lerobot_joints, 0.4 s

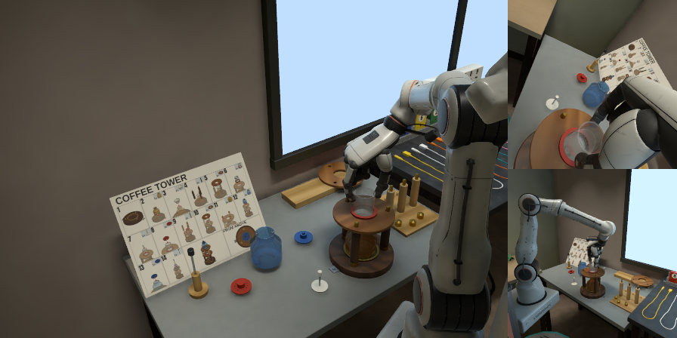R joints 55 4 110 6 97 -145, 384 -257 226, -2 1 -100, 64 77 -1, 31, tips 21 31 177, 21 102 178, 9 64 89, -14 61 80, -31 59 72. Torso joints 396. Base. Camera -84 663 935, 59 -62 -52, -75 -66 -7
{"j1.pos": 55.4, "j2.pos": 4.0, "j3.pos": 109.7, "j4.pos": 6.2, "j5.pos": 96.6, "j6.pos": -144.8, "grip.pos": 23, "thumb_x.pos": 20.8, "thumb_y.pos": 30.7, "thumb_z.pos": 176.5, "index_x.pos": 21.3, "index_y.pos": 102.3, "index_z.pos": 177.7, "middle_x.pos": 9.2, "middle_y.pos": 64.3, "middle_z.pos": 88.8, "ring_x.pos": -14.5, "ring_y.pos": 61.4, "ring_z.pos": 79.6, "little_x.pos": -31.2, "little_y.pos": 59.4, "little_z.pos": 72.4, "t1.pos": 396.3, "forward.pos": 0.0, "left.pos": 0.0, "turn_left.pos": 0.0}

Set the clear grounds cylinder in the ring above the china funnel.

{"j1.pos": 55.3, "j2.pos": 4.0, "j3.pos": 109.8, "j4.pos": 6.3, "j5.pos": 96.4, "j6.pos": -144.8, "grip.pos": 27, "thumb_x.pos": 20.6, "thumb_y.pos": 25.9, "thumb_z.pos": 176.7, "index_x.pos": 21.2, "index_y.pos": 106.3, "index_z.pos": 177.8, "middle_x.pos": 9.3, "middle_y.pos": 63.5, "middle_z.pos": 89.5, "ring_x.pos": -14.8, "ring_y.pos": 61.9, "ring_z.pos": 79.3, "little_x.pos": -30.6, "little_y.pos": 59.4, "little_z.pos": 72.5, "t1.pos": 396.3, "forward.pos": 0.0, "left.pos": 0.0, "turn_left.pos": 0.0}
